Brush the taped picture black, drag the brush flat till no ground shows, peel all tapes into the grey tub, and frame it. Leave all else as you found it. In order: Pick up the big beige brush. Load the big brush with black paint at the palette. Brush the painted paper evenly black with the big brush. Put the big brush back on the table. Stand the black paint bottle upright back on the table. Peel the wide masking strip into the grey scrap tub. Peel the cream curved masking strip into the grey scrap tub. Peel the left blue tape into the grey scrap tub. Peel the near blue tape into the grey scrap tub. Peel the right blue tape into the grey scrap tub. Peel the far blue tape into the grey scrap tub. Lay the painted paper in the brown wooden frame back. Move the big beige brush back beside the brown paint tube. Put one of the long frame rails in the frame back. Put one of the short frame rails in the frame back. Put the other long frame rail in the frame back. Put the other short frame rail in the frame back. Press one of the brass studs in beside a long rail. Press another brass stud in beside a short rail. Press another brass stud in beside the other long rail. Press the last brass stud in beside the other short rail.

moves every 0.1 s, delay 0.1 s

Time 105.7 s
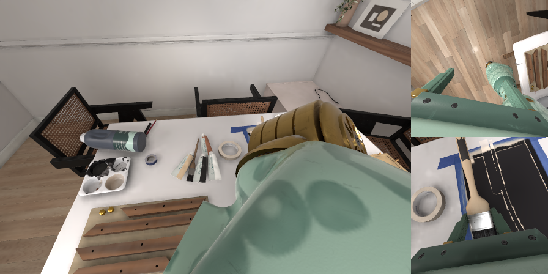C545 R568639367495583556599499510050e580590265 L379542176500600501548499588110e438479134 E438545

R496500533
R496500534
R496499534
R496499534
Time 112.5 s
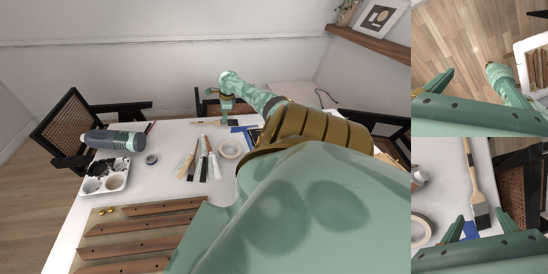C546 R524632427500598519496481598070e553569351 L379542176500600501548499588110e438479134 E438545

hold
hold
R491498515510505501510
R481497529520510502520
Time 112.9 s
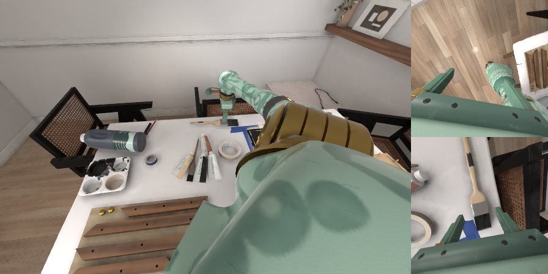C546 R524632427500598519496481598070e553569351 L379542176500600501548499588110e438479134 E438545

R473493530521514501500
R468488524519517500510
R465482513514520499500e466511502
R465477500508523498510
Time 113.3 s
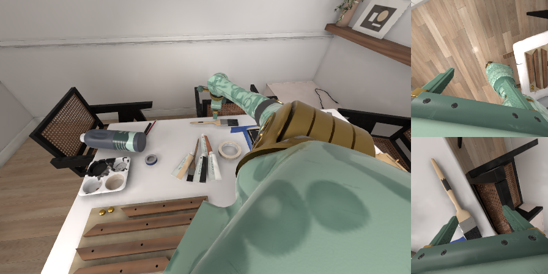C546 R513629439505589546515454587100e546572351 L379542176500600501548499588110e438479134 E438545

R472470485500524500500
R483467472494524503500
R499466463489521507500
R510469461487516510500
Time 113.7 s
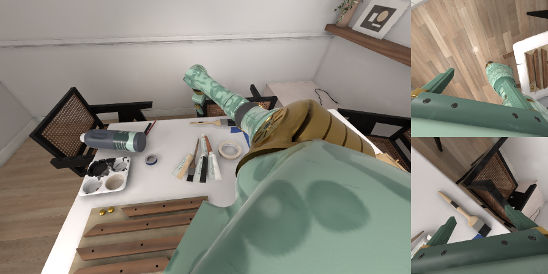C546 R501616433521587544545451575110e533575352 L379542176500600501548499588110e438479134 E438545

R510482475491509507500
R505494492
hold
R501500500499500500500
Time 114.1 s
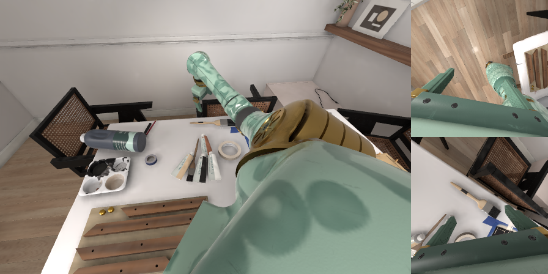C545 R503608423518594530561465572110e534577350 L379542176500600501548499588110e438479134 E438545

R501500499 B500500501
B500500507
B501501518
B501502532
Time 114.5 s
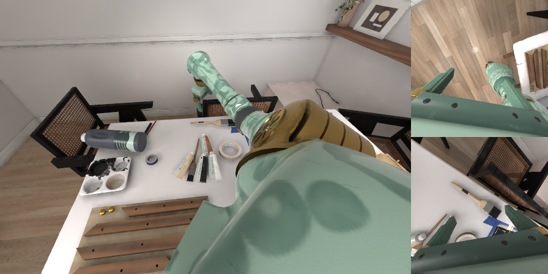C546 R504608423518594529561466572110e534577350 L379542176500600501548499588110e438479134 E438545

B501503544
B502504554
B502504562
B502504568
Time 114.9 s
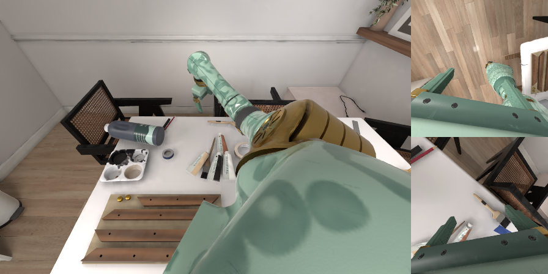C545 R504608423518594529561466572110e530577351 L379542176500600501548499588110e440479132 E438545

B502505572
B502505573
B502505572
B502505568
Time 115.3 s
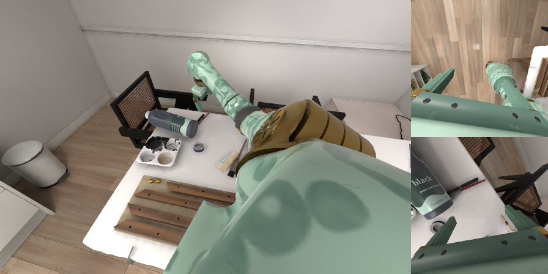C545 R504608423518594529561466572110e534577350 L379542176500600501548499588110e438479134 E438545

B502504561
B502503553
B502502542
B501502531
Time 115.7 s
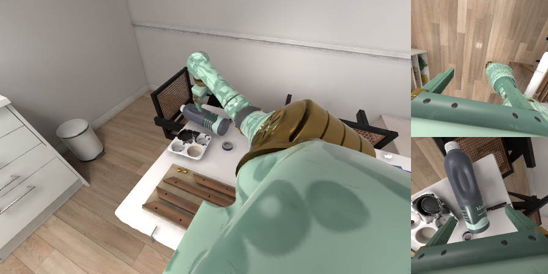C545 R504608423518594529561466572110e534577351 L379542176500600501548499588110e438479134 E438545

B500501518
hold
hold
hold
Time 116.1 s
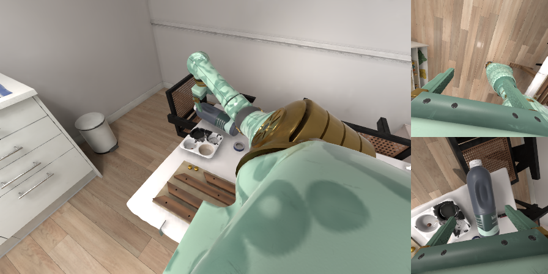C545 R504608423518594529561466572110e534577351 L379542176500600501548499588110e438479135 E438545

hold
hold
hold
hold
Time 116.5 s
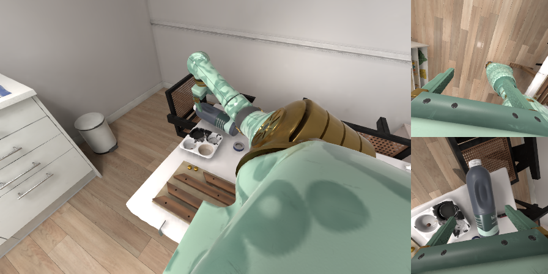C545 R504608423518594529561466572110e534577350 L379542176500600501548499588110e438479134 E438545

R508519506
R516538512500501500500
R517542514
R514537512
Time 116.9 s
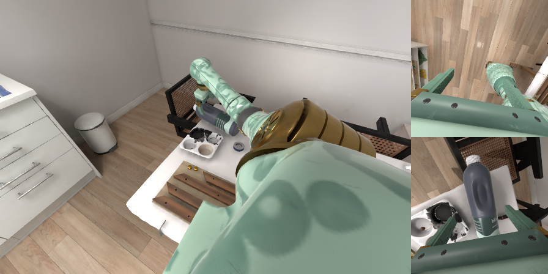C545 R507616425518594529561466572110e536578350 L379542176500600501548499588110e438479134 E438545

R510530509501501500500
R506524507
R505522507
R505522507
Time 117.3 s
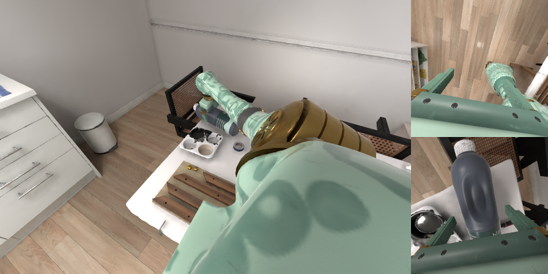C545 R512630430519594529562466571110e535578350 L379542176500600501548499588110e438479134 E438545

R504522507
R503519506
R503511503
R501503501
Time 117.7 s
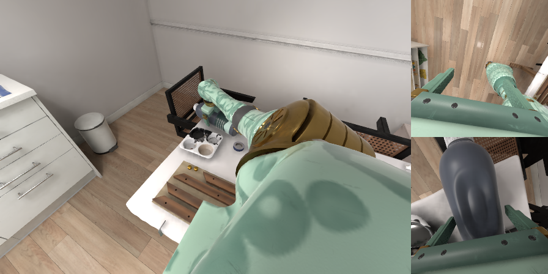C546 R513640433519594529562466571110e531577351 L379542176500600501548499588110e438479134 E438545

hold
R500500500500500500474
hold
hold
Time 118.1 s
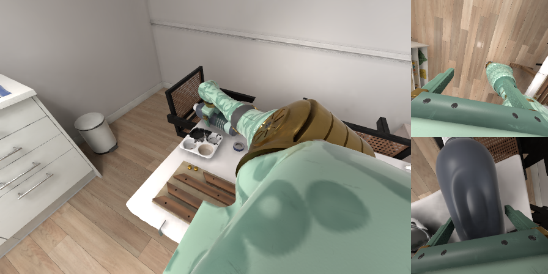C545 R514641433519594529562466571096e530576351 L379542176500600501548499588110e438479134 E438545

hold
hold
hold
hold
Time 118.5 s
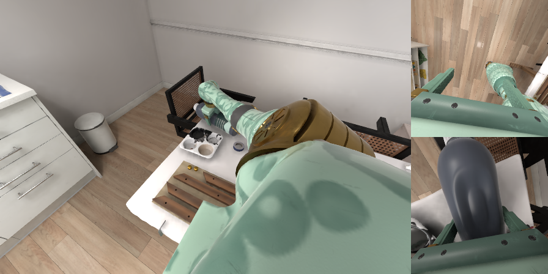C546 R514641433519594529562466571089e530576351 L379542176500600501548499588110e438479134 E438545

hold
R500497499
R499489498
R499479497
